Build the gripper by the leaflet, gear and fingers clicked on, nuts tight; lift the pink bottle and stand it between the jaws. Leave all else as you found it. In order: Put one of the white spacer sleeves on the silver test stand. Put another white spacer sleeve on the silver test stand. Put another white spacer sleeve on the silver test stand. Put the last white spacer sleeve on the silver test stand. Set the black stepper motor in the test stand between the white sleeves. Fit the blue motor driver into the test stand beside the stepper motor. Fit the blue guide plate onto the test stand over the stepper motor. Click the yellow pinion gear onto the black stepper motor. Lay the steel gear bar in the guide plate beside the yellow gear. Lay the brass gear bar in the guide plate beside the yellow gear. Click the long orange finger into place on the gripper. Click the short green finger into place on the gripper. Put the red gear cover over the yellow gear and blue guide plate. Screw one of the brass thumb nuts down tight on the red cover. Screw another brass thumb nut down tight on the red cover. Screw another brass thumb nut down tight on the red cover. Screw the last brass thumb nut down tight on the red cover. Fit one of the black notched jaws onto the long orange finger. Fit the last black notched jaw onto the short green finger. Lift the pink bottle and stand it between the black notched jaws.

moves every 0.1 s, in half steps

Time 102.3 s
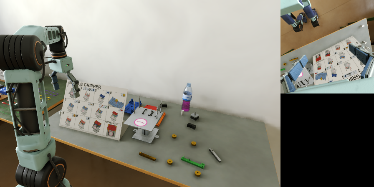C528 R410607454501600500416500554138e424535367

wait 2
R500502500
Re500488500
Re501478501
Re501472501
Re500472503
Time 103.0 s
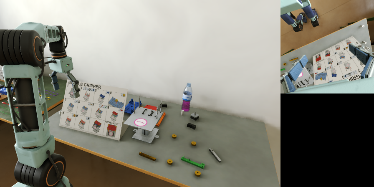C528 R410608454501600500416500554138e424531367

Re500468503
Re501464504
Re501460504
Re503460506
Re501460507
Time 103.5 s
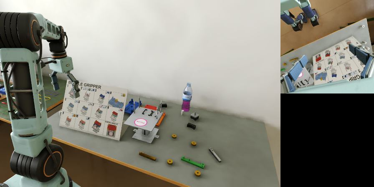C528 R410608454500600500416500554138e424521369

Re503460508
Re503460508
Re504460510
Re503460511
Re503464511
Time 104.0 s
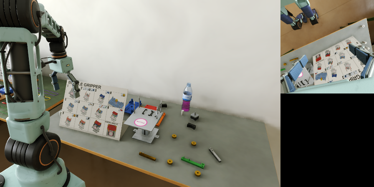C528 R410608454501600500416500554138e425510372

Re503470508
R501498499e503474508
Re501478507
R500498500
Re500490503
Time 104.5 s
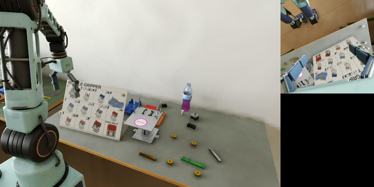C528 R410608454500600500416500554138e426504374

hold
hold
hold
hold
B501500501
B509502503
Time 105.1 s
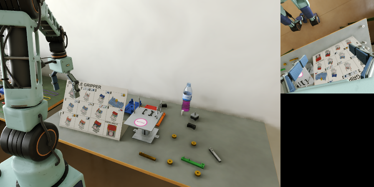C528 R410608454500600500416500554138e426503375

B521506508
B534509513
B545512517
B553514520
B559516523
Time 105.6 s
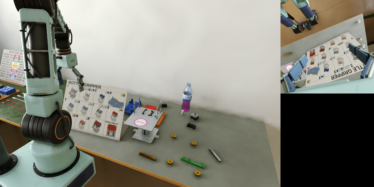C528 R411607469501600501413500550138e430503394

B561517524
B560517524
B555515522
B548513519
B539510515
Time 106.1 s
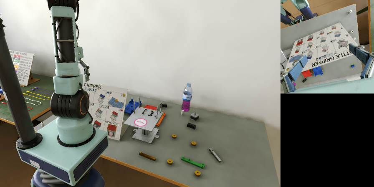C528 R409608502500600500409500542138e435503425

B528507511
B514504506
hold
hold
hold
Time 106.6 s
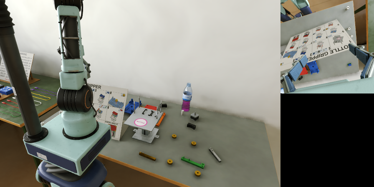C528 R408607509500600500408500540138e436503433

hold
hold
hold
R496490498
R488486497500500500460
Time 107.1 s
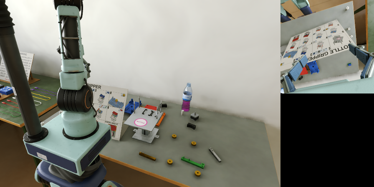C528 R407606509500600501408500540138e436503432

R466514490500498500460
R443550482500496500460
R426572479500494500460
R419580477500492500460
R418580475500492500460
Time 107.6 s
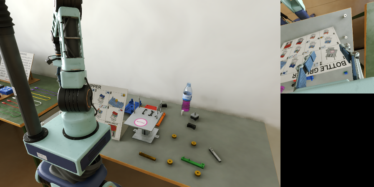C528 R392620505501600500407501536087e433505441

R420580474501492502460
R420580474501492502463
R418580475501492502500
R416580476500492503500
R418580475500492503500
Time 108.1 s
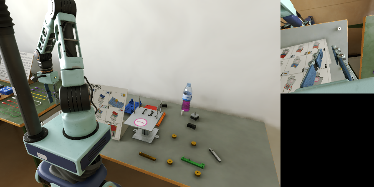C528 R368644497501600500404501528036e421514456

R419580477500492500500
R419578477501492502500
R424574476501494502500
R433568479501496502500
R457556489
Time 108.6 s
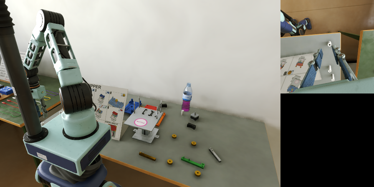C528 R348664491501600500403501522036e402528466

R482542496
R497522500
hold
hold
hold
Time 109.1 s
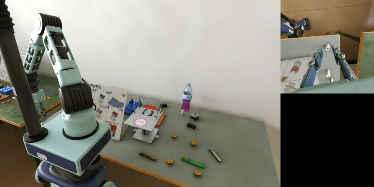C528 R347668491500600500403500522036e399531467

R501512502
R500524503
R498536501
R498540501
R500534500
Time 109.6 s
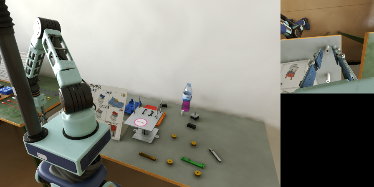C528 R346676491500600500403500522036e396536470

R500522500
R500512500
hold
R500500500
R500498500500500500471
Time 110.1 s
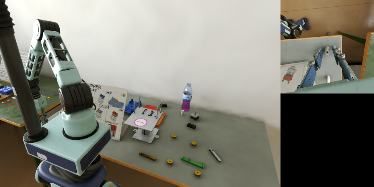C528 R346679491500600500403500522036e394538470

hold
R500500500
hold
hold
hold
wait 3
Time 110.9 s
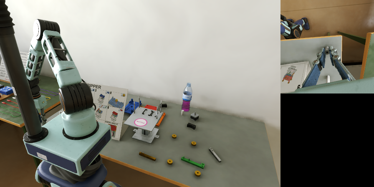C528 R346679491500600500403500522015e394538470

Re487496485
Re473492473
Re469492468
Re469494468
R503492500e480490472
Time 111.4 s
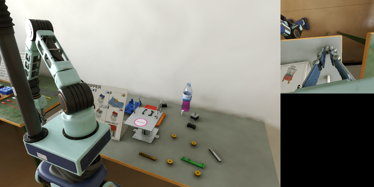C528 R346678491500600500403500522015e388536464

R507474500e501478477
R524454495
R552440490
R574432483
R588428481
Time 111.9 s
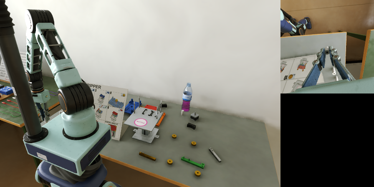C528 R356666489500600501403499522015e397524457

R592424481
R592422481
R590424482
R592424481
R592422481
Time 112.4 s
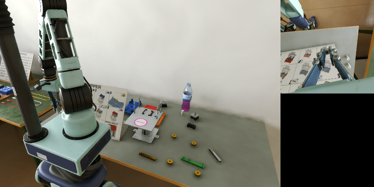C528 R381645484499600501403499522015e419508441

R592422481
R592424483
R593426485499502498500
R597428487
R500500500500500500500
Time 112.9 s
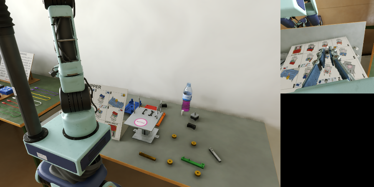C528 R407624480499600501403499523015e434501415

hold
hold
hold
hold
R500500503
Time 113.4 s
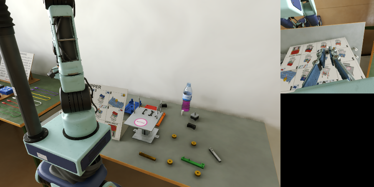C528 R401628480499600501403499523015e432501420

R507494507
R518486514
R528478525
R538470532
R550464538
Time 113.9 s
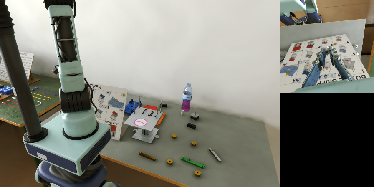C528 R407624485499600501403499523015e433501419

R560460543
R566460541
R569462537
R573466533
R577468528
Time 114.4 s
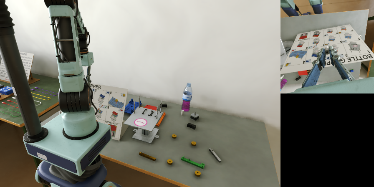C528 R425613495499600501403499523015e436501418

R581472523
R582476518
R584480514
R586484510500502497500
R587488501
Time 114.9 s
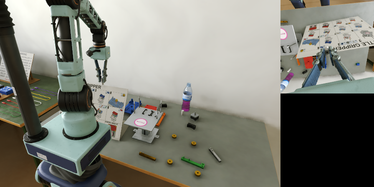C528 R448607500499600501403499524015e438501420

R588490498
R587494494
R589496493
R589500490
R589504490
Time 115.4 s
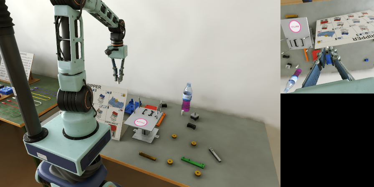C528 R472605498499600500403499524015e441501423

R586510490
R585514491
R582526490
R573536492
R554546493
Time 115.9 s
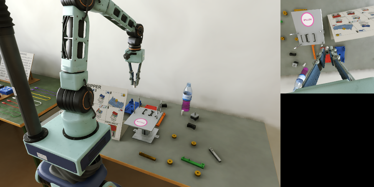C528 R494611495499600500403499524015e446503432

R534552495500502497500
R513544498
R503532500
R500516500
hold
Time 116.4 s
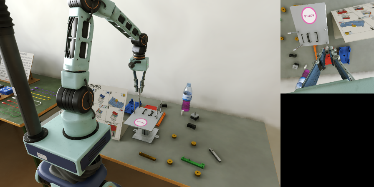C528 R499621495500600500403500525015e449505438

hold
R500500500
R502504499
R500508497
R500510497
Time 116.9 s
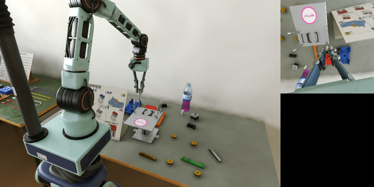C528 R499622494500600500403500525015e449506438

R502510499
R502508499
R502508499
R500510500
R500510500
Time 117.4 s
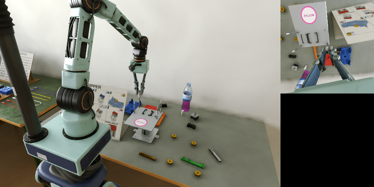C528 R499624494500600500403500525015e450506439

hold
hold
hold
R500516500
R500532500
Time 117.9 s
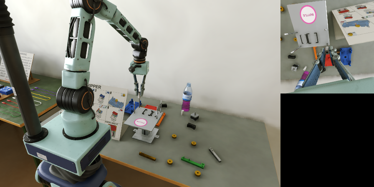C528 R499627494500600500403500525015e450506440

R500548500
R500554500
R500556500e509516536
R500552500
R500540500
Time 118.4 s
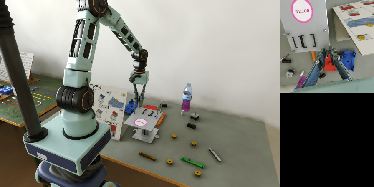C528 R499642494500600500403500524015e453510449

R502526499
R500512500
hold
hold
R500502500500500500511
hold
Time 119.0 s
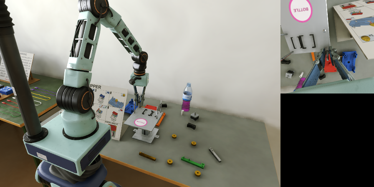C528 R499643494501600500403500524016e454511450

hold
hold
R498498501
hold
hold
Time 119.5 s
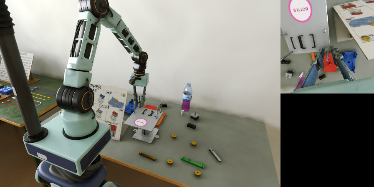C528 R499644494501600500403500524026e454511450

hold
R500478500
R500452500
R500422500
R496404505
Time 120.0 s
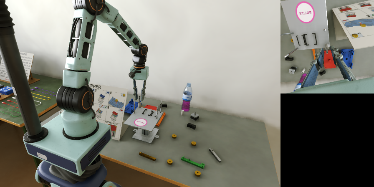C528 R499631494501600501403501525026e451508444

R472406523
R444420545498500501510
R420444563
R409466573
R403482577
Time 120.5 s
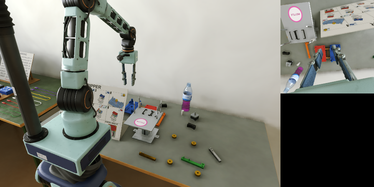C528 R481614509501600500403501525036e444505438

R401490579498498501500
R400494577
R399496575
R397496569
R393496560
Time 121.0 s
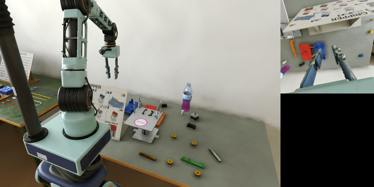C528 R453613529501600499403501524036e438509448

R387496549
R384496537
R382496524501498502500
R379496513e457508506
R378496499
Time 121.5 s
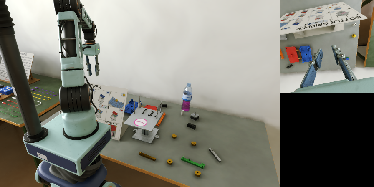C528 R425612536500600499403501523036e428512454

R377494490
R379496479
R381496472
R382498469
R382502469
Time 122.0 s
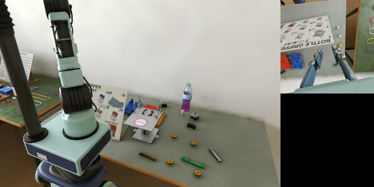C528 R392611531500600500403500523036e418512452

R381514468500498500500
R386526469
R408552475
R430582481500500503500
R464606491
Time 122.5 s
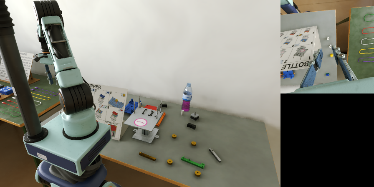C528 R364622523501600500403501522036e407518454

R488618497
R500622500
R503624500
R503618500
R503608500
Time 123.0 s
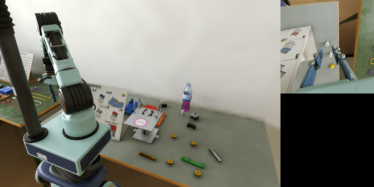C528 R363658523500600499402500522036e399529465

R503584500
R503560500
R500530500
R500508500
hold
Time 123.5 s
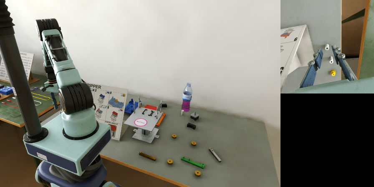C528 R363668523500600500402500522036e396536470

hold
R501512502
R501526502
R500538500
R500540500
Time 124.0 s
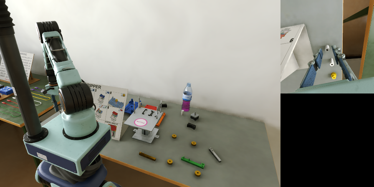C528 R363674523500600500402500522036e395539472

R500534500
R500522500
R500510500
hold
R500500500
R500500500500500500471
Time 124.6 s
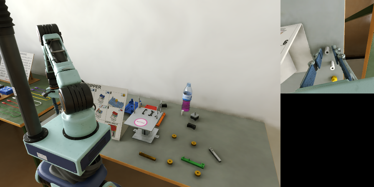C528 R363679523500600500402500522036e394542474

hold
hold
hold
hold
hold
